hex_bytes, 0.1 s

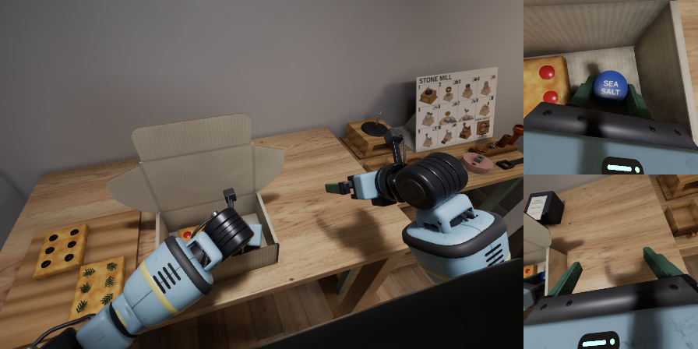R 214 409 413, -20 70 69, 96 0 28, 110. L -53 563 375, 3 84 54, 100 1 -7, 56. Base. Camera 585, 0 68 73, 100 0 0

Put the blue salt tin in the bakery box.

8008008008008008000008008008008008008005F5800800800
